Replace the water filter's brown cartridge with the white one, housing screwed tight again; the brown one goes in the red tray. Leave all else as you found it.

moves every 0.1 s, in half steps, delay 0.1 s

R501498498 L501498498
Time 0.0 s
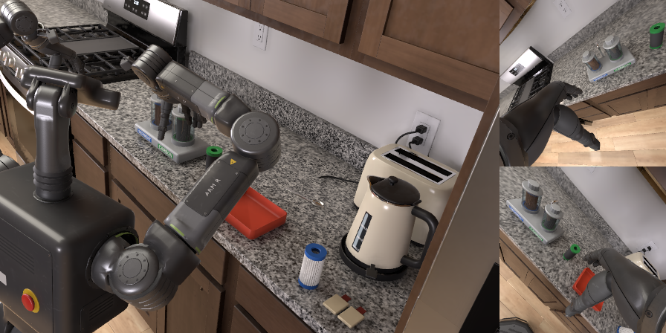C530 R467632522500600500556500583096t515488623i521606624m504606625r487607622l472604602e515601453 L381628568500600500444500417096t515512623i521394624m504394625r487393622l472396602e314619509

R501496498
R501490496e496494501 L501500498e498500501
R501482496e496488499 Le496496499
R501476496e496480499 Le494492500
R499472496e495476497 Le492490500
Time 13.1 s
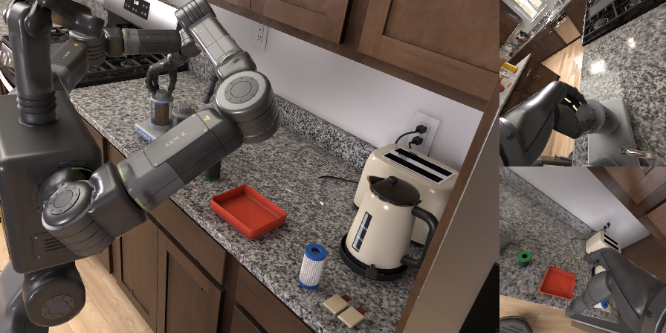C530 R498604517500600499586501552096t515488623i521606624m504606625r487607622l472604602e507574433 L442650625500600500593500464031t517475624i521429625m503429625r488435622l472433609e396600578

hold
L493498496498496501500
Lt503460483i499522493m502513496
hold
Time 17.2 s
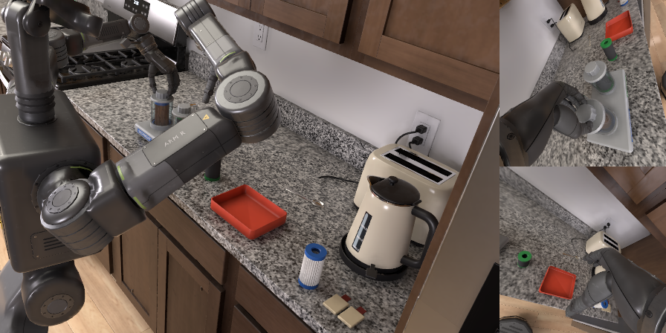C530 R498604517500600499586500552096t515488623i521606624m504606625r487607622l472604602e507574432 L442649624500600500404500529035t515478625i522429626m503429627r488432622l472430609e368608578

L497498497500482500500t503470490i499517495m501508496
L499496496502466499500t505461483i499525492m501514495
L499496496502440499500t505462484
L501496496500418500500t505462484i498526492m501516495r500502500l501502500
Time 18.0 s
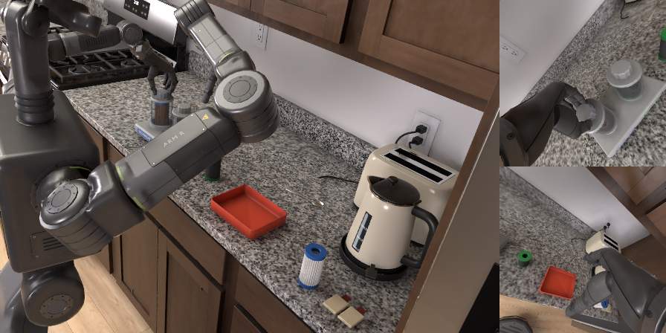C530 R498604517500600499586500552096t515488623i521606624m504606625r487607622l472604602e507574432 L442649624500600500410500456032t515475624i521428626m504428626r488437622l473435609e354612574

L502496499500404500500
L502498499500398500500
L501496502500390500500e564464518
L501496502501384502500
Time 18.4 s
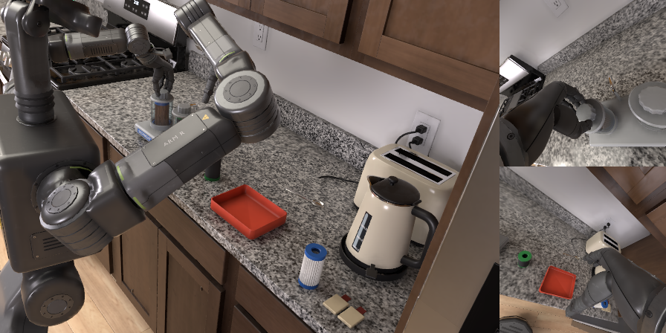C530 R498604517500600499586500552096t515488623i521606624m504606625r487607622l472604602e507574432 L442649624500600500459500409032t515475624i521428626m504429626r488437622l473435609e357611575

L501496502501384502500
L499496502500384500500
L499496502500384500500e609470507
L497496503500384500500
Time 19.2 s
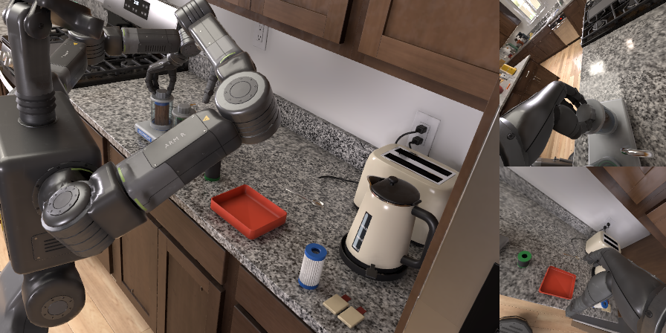C530 R498604517500600499586500552096t515488623i521606624m504606625r487607622l472604602e507574433 L442649625500600500593500464032t514476624i521429626m504429626r488437622l473435609e396600578

hold
hold
hold
L499496496500500500500
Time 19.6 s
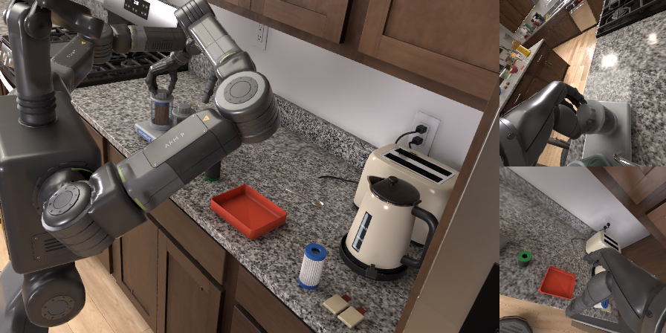C530 R498604517500600499586500552096t515488623i521606624m504606625r487607622l472604602e507574433 L442649625500600500598500479032t514476624i521429626m504429626r488437622l473435609e401598577

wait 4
L499496496
hold
hold
Lt505461483i500525492m500514495
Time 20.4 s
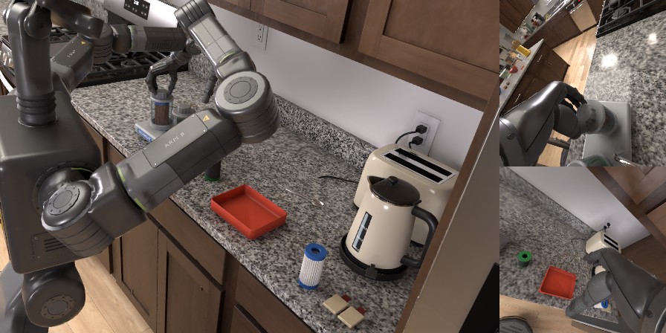C530 R498604517500600499586500552096t515488623i521606624m504606625r487607622l472604602e507574433 L442649624500600500598500479032t515476624i522429626m503429626r488437622l473435609e401598577

Lt503475492i500515496m500508497
L498496499t500496500i499503500m500502500
Lt500501500i499499500m501499500r500499500l500499500
L498496499500502500500t500501500i499498500m501498500r500498500l500498500
Lt500501500i500498500m500498500r500497500l500497500
Lt500501500i500497500m500497500r500497500l500497500
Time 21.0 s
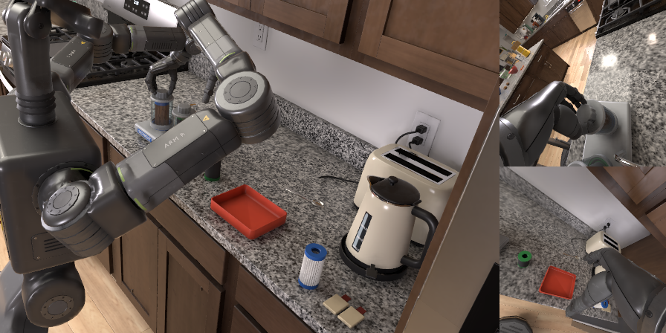C530 R498604517500600499586500552096t515488623i521606624m504606625r487607622l472604602e507574433 L442649625500600500598500478037t514479625i521427626m504427626r488436622l473434609e401598577

L499496498500506500500t500507499i500494499m500494499r500490500l500490500
L499496496500520500500t501510499i500492499m500491499r500489500l500485500
L501496496500544500500t501507500i500495500m500495500r500488500l500488500e463490503
L501496496500576500500t500502500i500498500r500492500
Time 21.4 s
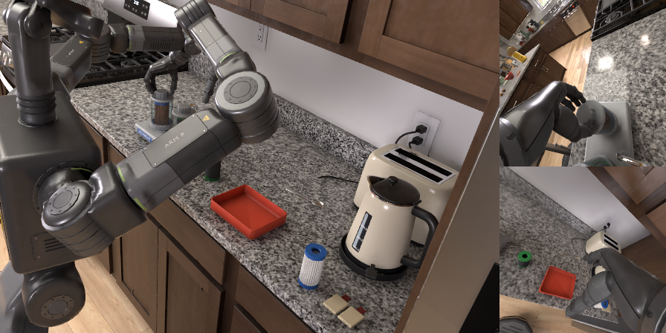C530 R498604517500600499586500552096t515488623i521606624m504606625r487607622l472604602e507574433 L442649625500600500595500468052t515487624i521420625m504420625r487425622l473421610e399598577

L501496496499602498500m500501500
L498498494499614498500t500498500i500501500e394510503
L498498494500616500500
L500498494500614500500
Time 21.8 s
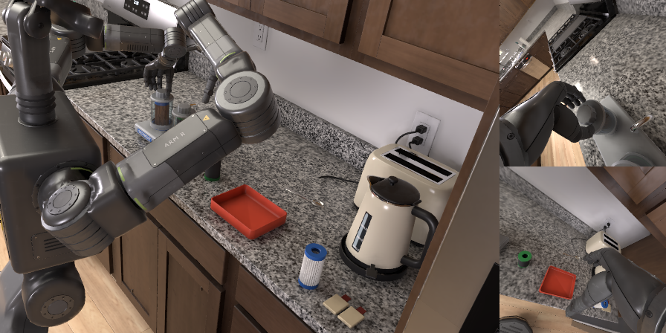C530 R498604517500600499586500552096t515488623i521606624m504606625r487607622l472604602e507574433 L442649625500600500548500412052t515487624i521420625m504420625r487420622l473418610e381598578

L500496494500614500500
L500496494499614498500
L499496496499610498500
L497496497499604498500
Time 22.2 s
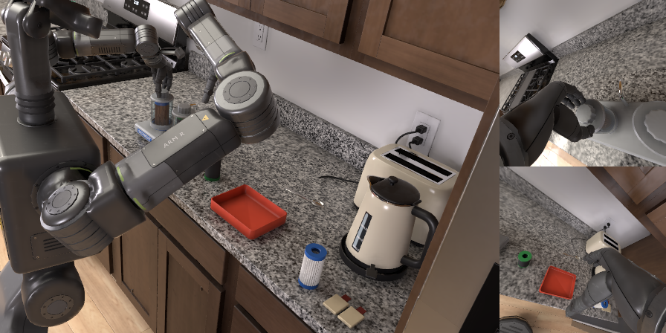C530 R498604517500600499586500552096t515488623i521606624m504606625r487607622l472604602e507574432 L442649624500600499467499405051t515486624i521420625m504420625r487419622l473418610e361607576

L497498497499598498500
L498498499499594498500
L498498499500592500500
L499498498500592500500e523484506
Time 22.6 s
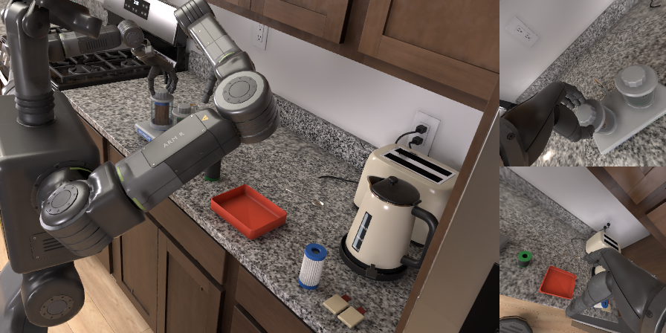C530 R498604517500600499586500552096t515488623i521606624m504606625r487607622l472604602e507574432 L442649624500600500414499450051t515486624i521420625m504420625r487419622l473418610e354612574

L499496498500594500500
L500494500501592498500e556486519
L499498498501574498500
L499500496499552498500
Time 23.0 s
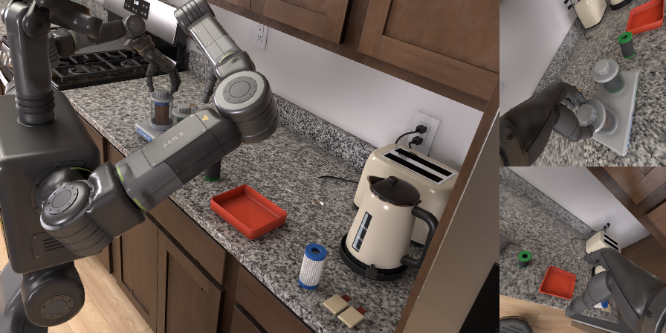C530 R498604517500600500586500552096t515488623i521606624m504606625r487607622l472604602e507574432 L442649624500600500401500513051t515486624i521420625m504420625r487419622l473418610e362609577

L499496496500526500500
hold
hold
hold
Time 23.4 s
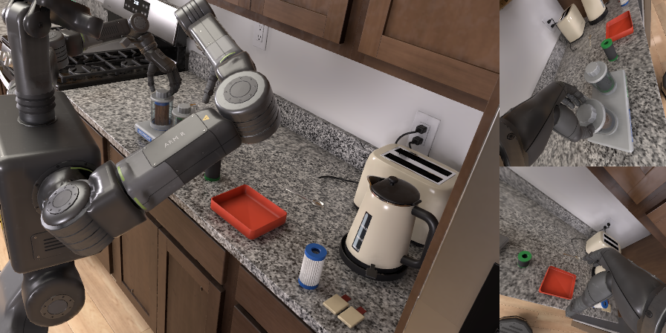C530 R498604517500600499586500552096t515488623i521606624m504606625r487607622l472604602e507574432 L442649624500600500404500529051t515486624i521420625m504420625r487419622l473418610e367608578

Lt500497500i500503500m500503500r500503500l500501500
L501500498t500492500i500509500m500508500r500509500l500507500
Lt500488500i500512500m500512500r500512500l500510500
L499498496t500489500i500513500m500512500r500513500l500510500
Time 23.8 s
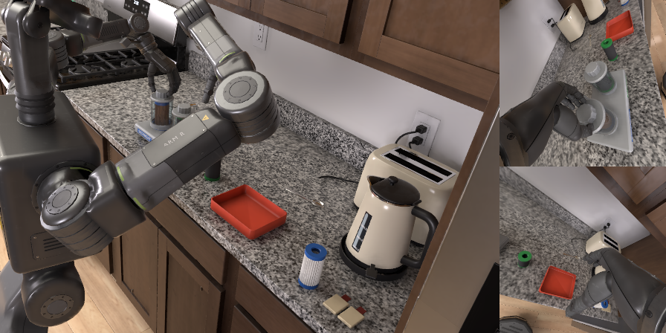C530 R498604517500600499586500552096t515488623i521606624m504606625r487607622l472604602e507574432 L442649624500600500404500529041t515482624i521426626m504425625r487425622l473422610e368608578

Lt500490500i500501500m500512500r500513500l500510500
L497498497500496500500t501493499i500505499m500501499r500503500l500505500
L497498497500484500500t502477493i500513496m501504497
L497498497500466500500t504463485i499522493m501509495
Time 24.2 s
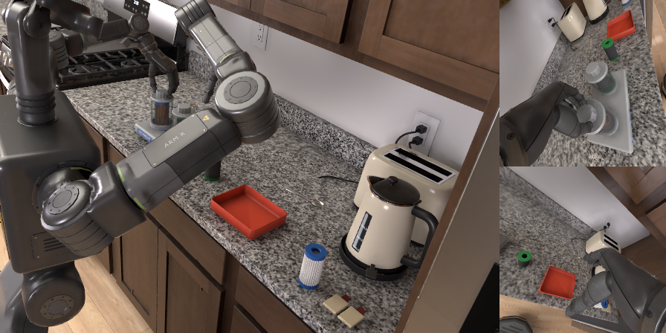C530 R498604517500600499586500552096t515488623i521606624m504606625r487607622l472604602e507574432 L442649624500600500404500527034t514478625i521429626m504430626r487437622l472433610e367608578

L499498496500440500500t505461483i499523492m501512495
L501496496501418502500t506460483i498526491m500515495r500502500l500502500
L501496496501408502500t506461484r500503500l500503500
L503496497502406499500i499527491
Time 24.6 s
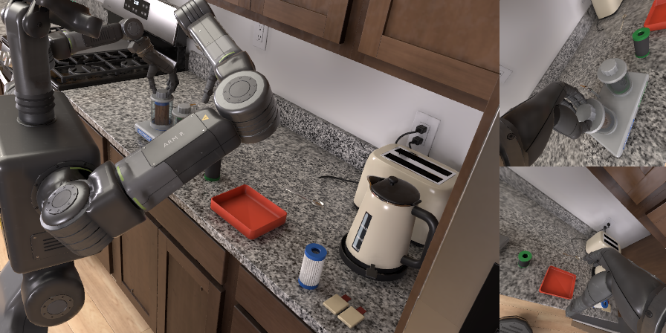C530 R497604517500600499586500552096t515488623i521606624m504606625r487607622l472604602e507574432 L442649624499600500402499480032t514475624i521428626m504429625r487435622l472434610e358611576

L502496499502406499500
L502496499500406500500
L502498499500404500500
L502498499500398500500e539474511
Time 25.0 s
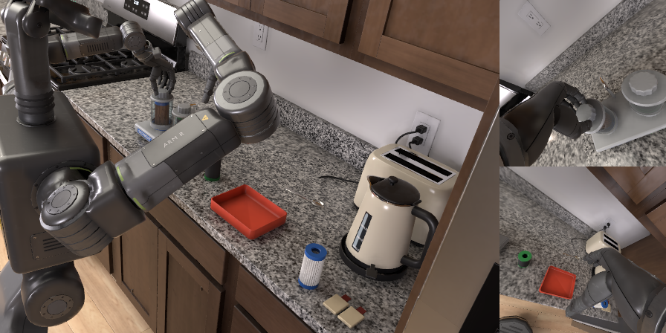C530 R498604517500600499586500552096t515488623i521606624m504606625r487607622l472604602e507574432 L442649624500600500436500423032t514476624i522429626m503429625r487437622l472436610e354613574

L502496499500390500500
L502496501500384500500
L502496501501384502500e597454517
L501496502501384502500t507460483
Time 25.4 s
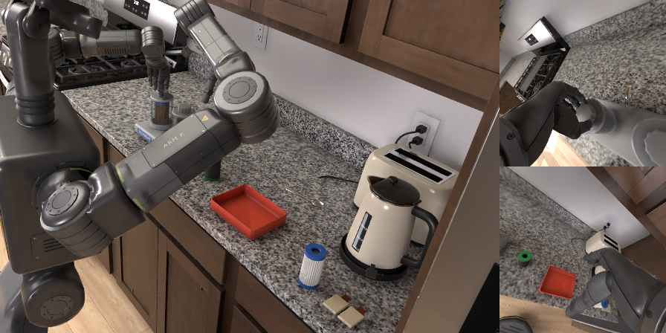C530 R498604517500600499586500552096t515488623i521606624m504606625r487607622l472604602e507574432 L442649624501600500510500400032t514476624i522430626m503429625r487437622l472436610e365607577

L499496502500382500500
L499496502500382500500
L498496501498384501500e607488495
L498496501498406501500e588480488
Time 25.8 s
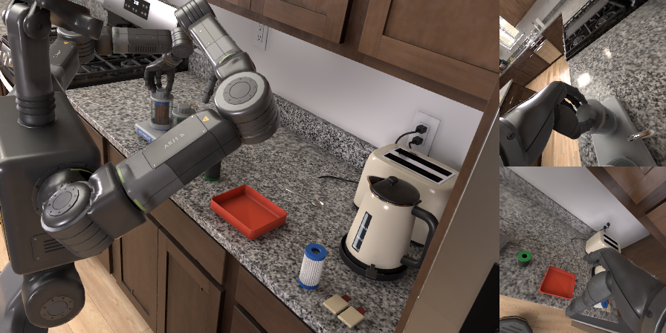C530 R498604517500600499586500552096t515488623i521606624m504606625r487607622l472604602e507574433 L442649624500600500581500441032t514476624i522430626m503429625r487437622l472436610e387601579

L498496501500436500500e563478487
L498496499500464500500
Lt509460483m501515495
hold
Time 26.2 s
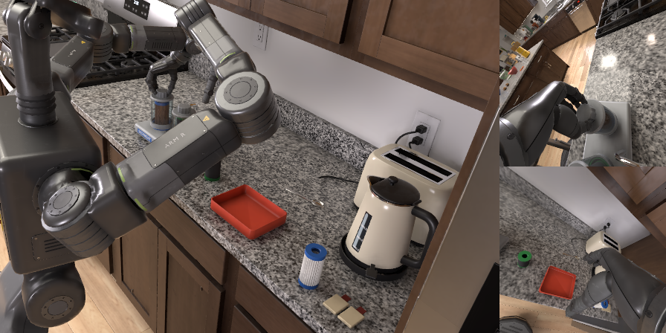C530 R498604517500600499586500552096t515488623i521606624m504606625r487607622l472604602e507574433 L442649624500600500598500478032t514476624i522430626m503429626r487437622l472436610e401598577

hold
L499496498500500500500
hold
hold
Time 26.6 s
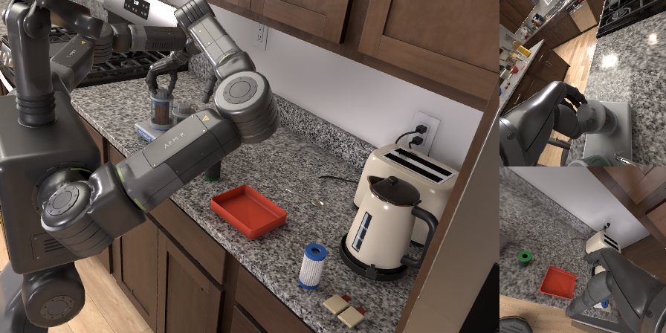C530 R498604517500600499586500552096t515488623i521606624m504606625r487607622l472604602e507574433 L442649624499600500598501478032t515476624i522429626m504430626r487437622l472436610e401598577

hold
Lt506469489i498520494m501511496
Lt502489498i499507499m500504499
Lt500501500i500499500m500499500r500499500l500499500
Lt500501500m500499500r500498500l500498500
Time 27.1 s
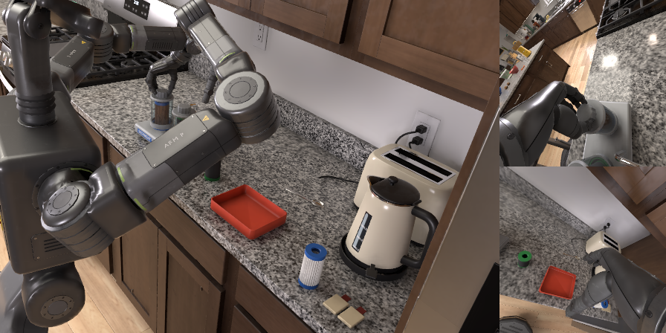C530 R498604517500600499586500552096t515488623i521606624m504606625r487607622l472604602e507574433 L442648624499600500598501478033t515477624i522429626m504429626r487437622l472436610e401598577

Lt500501500i501498500m500498500r500497500l500497500
L499496498499504498500t501501500i500498500m500498500r500497500l500497500
L499496498499516498500t501506500i500495500m500495500r500493500l500493500
L499496496500536500500t501510499i499491499m500490499r500489500l500486500
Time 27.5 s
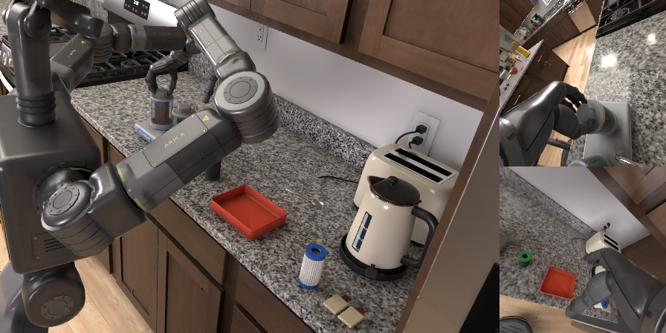C530 R498604517500600499586500552096t515488623i521606624m504606625r487607622l472604602e507574433 L442648625500600500597500476038t515479625i522426626m504426626r487434622l472432610e401598577

L499496496500568500500t500507499i499494499m500493499r500489500l500487500e441492505
L499496496500598500500t500503500i499498500m500498500r500491499l500491499
L498496494500610500500e399506504
L500498494499614498500r500497500
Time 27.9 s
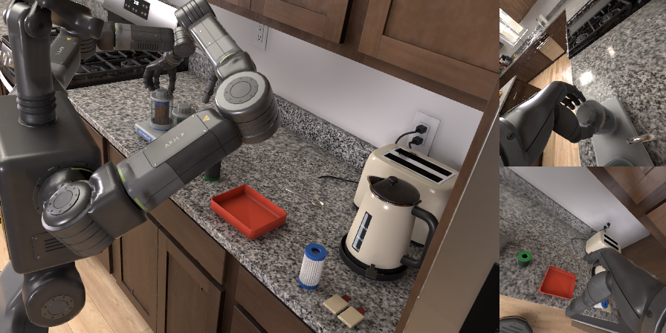C530 R498604517500600499586500552096t515488623i521606624m504606625r487607622l472604602e507574433 L442648625500600500570500429053t515487624i521420625m504419625r487421622l472418609e389597578

L500498494499614498500t500499500
L500498494500614500500e394540488
L500498494500614500500
L500496494500614500500
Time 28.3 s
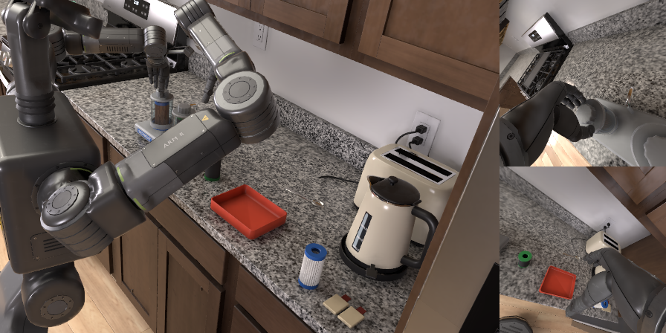C530 R498604517500600499586500552096t515488623i521606624m504606625r487607622l472604602e507574433 L442648624500600500494500400051t515486624i521420626m504420626r487419622l472418609e367603577

L497496497499606498500
L498496499499598498500
L498498499499594498500
L498498499499592498500
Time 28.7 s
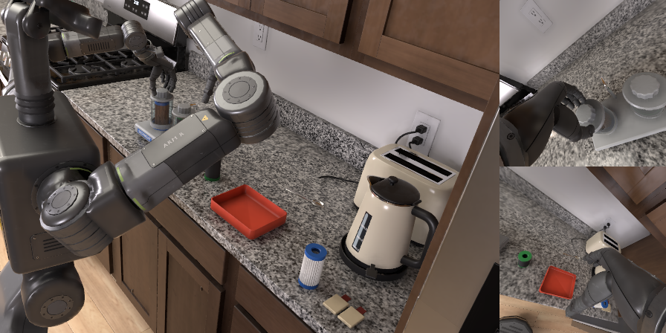C530 R497604517500600499586500552096t515488623i521606624m504606625r487607622l472604602e507574432 L442648624499600500427500432051t515486624i521420626m504420626r487419622l472417609e355611574

L498498499500592500500
L499496498500594500500
L499496498500596500500
L499496498501580498500
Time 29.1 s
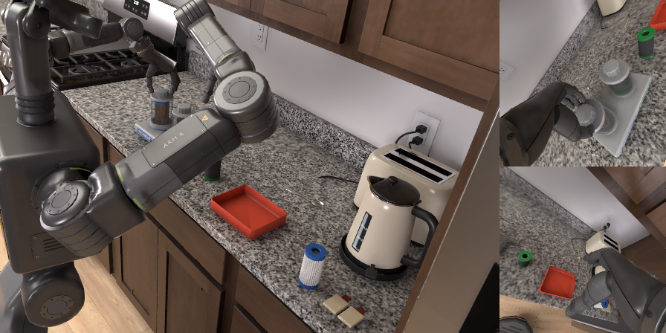C530 R498604517500600499586500552096t515488623i521606624m504606625r487607622l472604602e507574432 L441648624499600500400499493051t515486624i521420626m504420626r487419622l472417609e358610575

L501496498501558498500
L499496496500534500500
hold
L497498497500502500500
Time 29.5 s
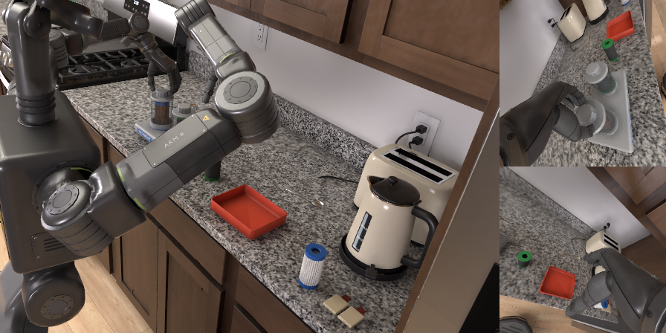C530 R498604517500600499586500552096t515488623i521606624m504606625r487607622l472604602e507574432 L442648624500600500404500529051t515486624i521420626m504420626r487419622l472417609e367608578

L499498496
Lt500499500i500502499m500502499r500501500l500502500
Lt500493500i500507499m500508499r500507500l500508500
L499500498t500488500i500512500m500513500r500512500l500513500
Lt500488500i500511500m500512500r500512500l500513500
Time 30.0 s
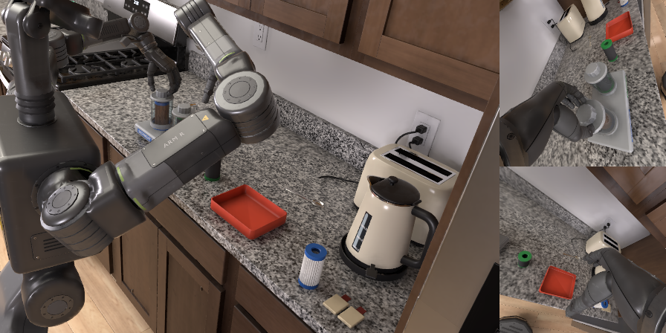C530 R498604517500600499586500552096t515488623i521606624m504606625r487607622l472604602e507574432 L442648624500600500404500529047t515485624i521423625m504423625r487421622l472420609e368608578

L499498496t500490500i500508500m500512500r500513500l500513500
Lt500491498i499505499m501502499r500504500l500503500
L497498497500498500500t502475492i499512496m501505497
L497498497500488500500t504461484i499519493m501509495
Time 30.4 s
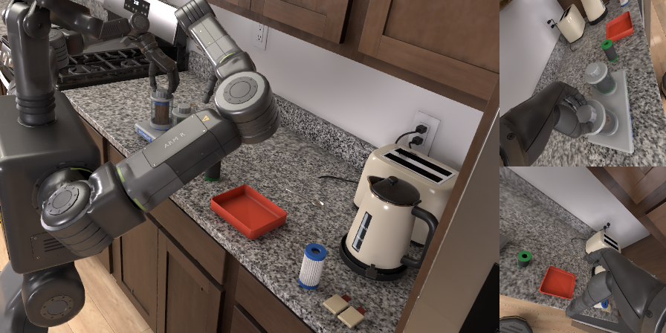C530 R498604517500600499586500552096t515488623i521606624m504606625r487607622l472604602e507574432 L442648624500600500404500529034t515479625i521430626m503431627r487436622l472436609e368608578

L499494496500472500500t504461484i499522493m501512495
L501494496500446500500t505461484i499524493m501515495r500502500l501501500
L501494496502422501500i499525492m501516495
L501494496502410501500l500502500
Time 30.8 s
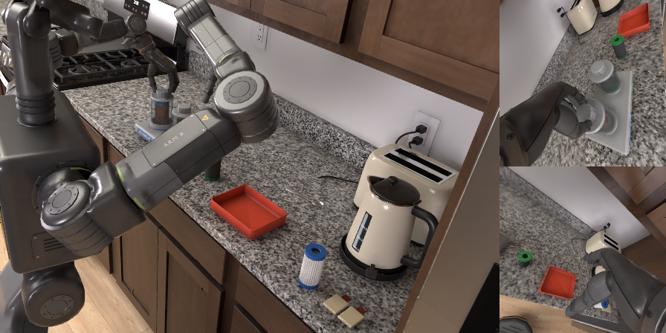C530 R498604517500600499586500552096t515488623i521606624m504606625r487607622l472604602e507574432 L441648624500600499400500508032t515475624i521429625m504429626r487434622l472433609e362609577

L503494497500408500500
L503494497499408498500
L501494498500406500500
L501494498500404500500
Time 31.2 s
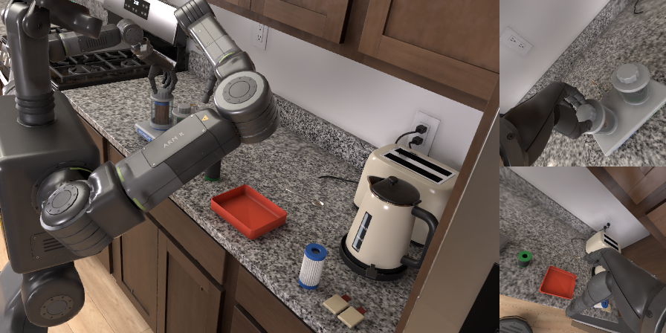C530 R498604517500600499586500552096t515488623i521606624m504606625r487607622l472604602e507574432 L442648624500600500416500446032t514476624i522429625m504429626r487436622l472435609e354613574

L504494499500400500500e535476510
L502494499500394500500
L502494499501388502500
L502494501501382502500e593454518
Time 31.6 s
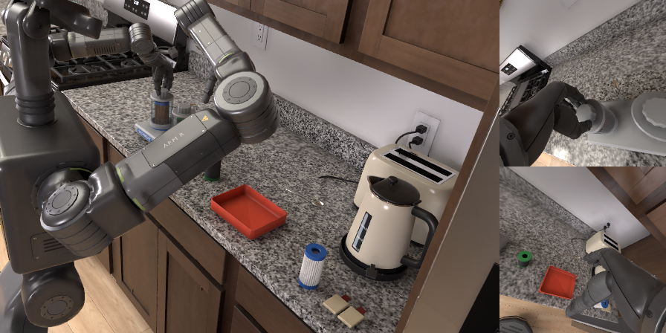C530 R498604517500600499586500552096t515488623i521606624m504606625r487607622l472604602e507574432 L442648624501600500472500404032t514476624i522429625m504429626r487436622l472435609e360609576

L501494502500384500500
L498494501500384500500t507461483
L498494501498384501500e609476502
L498494501498382501500
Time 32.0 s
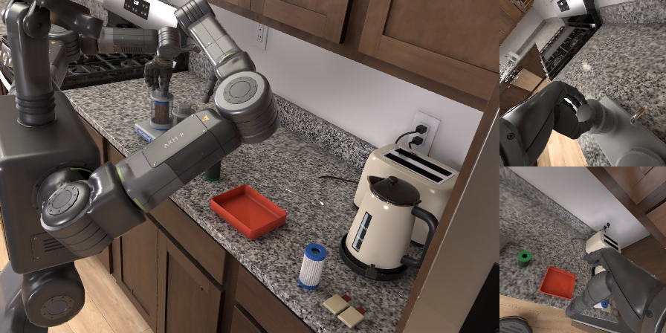C530 R498604517500600499586500552096t515488623i521606624m504606625r487607622l472604602e507574432 L442648624501600500553500415032t514476624i522430625m504429626r487436622l472435609e380602579

L498492501500396500500e597482489
L498490499500426500500e571478487
L498488499500456500500e547478488
hold
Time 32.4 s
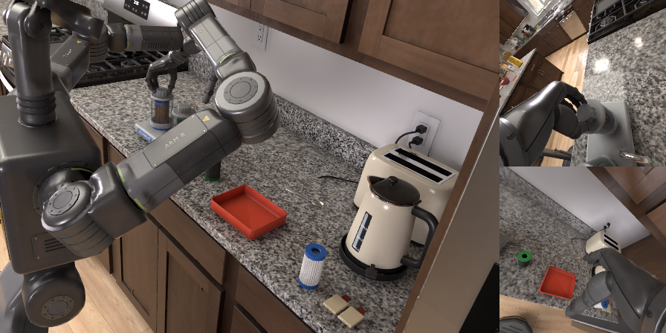C530 R498604517500600499586500552096t515488623i521606624m504606625r487607622l472604602e507574433 L442647625500600500596500471032t516476624i522429625m504429626r487436622l472435609e399597577

hold
L499498496500500500500
hold
L501488498500502500500
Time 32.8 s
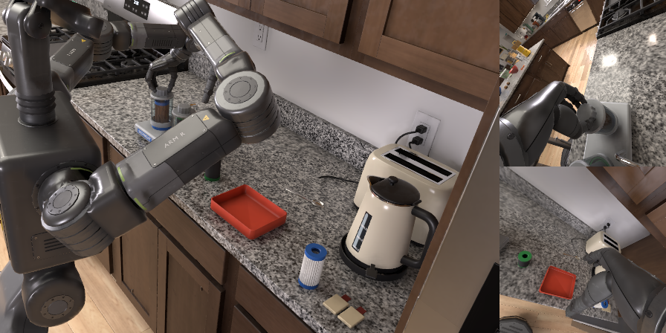C530 R498604517500600499586500552096t515488623i521606624m504606625r487607622l472604602e507574433 L442647625500600500598500479032t516476624i522429625m504430626r487436622l472435609e401596577

L499466496500508500500e498478494
L499438496500516500500e495462489
L499412496500524500500e491450484
L499398496500532500500e487448483
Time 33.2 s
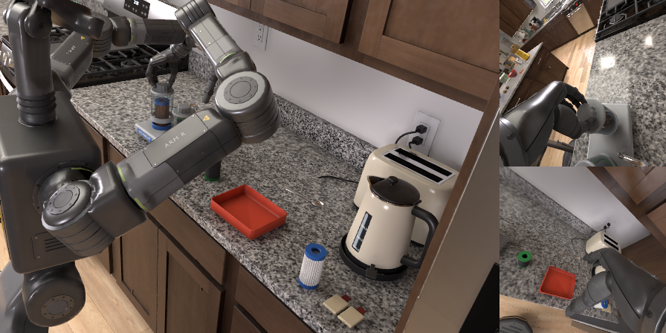C530 R498604517500600499586501552096t515488623i521606624m504606625r487607622l472604602e507574432 L442641625500600500596500473032t517476624i522429625m504430626r487436622l472435609e401592575

L499396496500538500500e480452483
L491412505500540500500e473466487
L479436519500542500500e461480495
L460464539500544500500e445496504
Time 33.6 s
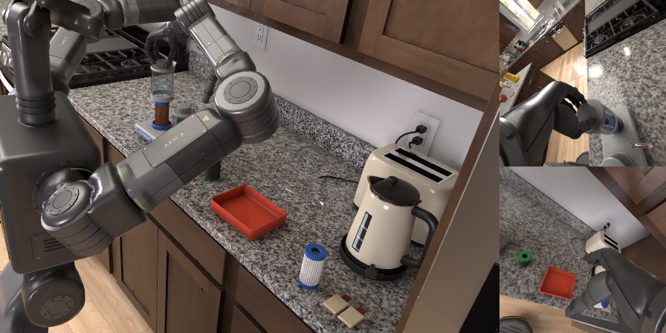C530 R498604517500600500586500552096t515488623i521606624m504606625r487607622l472604602e507574432 L442621625500600500586500449032t517476624i522429625m504430626r487436622l472435609e396582572

L443486559502546499500e431510508
L430502573502546499500e427530514
L427510576500548500500e429546515
L435518568500548500500e433552514
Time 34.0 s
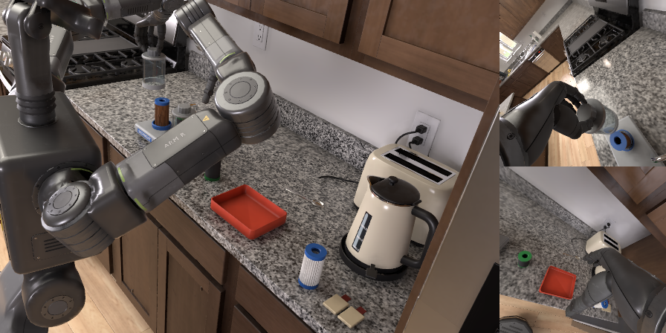C530 R498604517500600499586501552096t515488623i521606624m504606625r487607622l472604602e507574433 L431617637500600500565500424032t517476624i522429625m504430626r487436622l472435609e383584574

L451532551502546499500t503462484m500515494e436556511
L469552530502546499500e440562510
L486578510502544499500e442570507
L496594499502542499500e441564499
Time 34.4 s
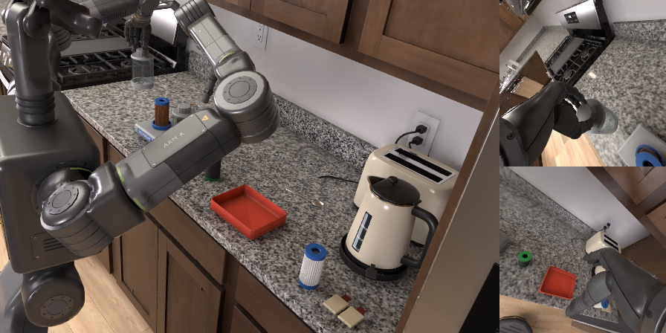C530 R498604517500600499586500552096t515488623i521606624m504606625r487607622l472604602e507574432 L420625649500600499535500406031t516476624i521429625m503430626r487436622l472435609e370595576

L499602496500538500500
L499602496500534500500
L499596496499532498500
L499578496499524498500
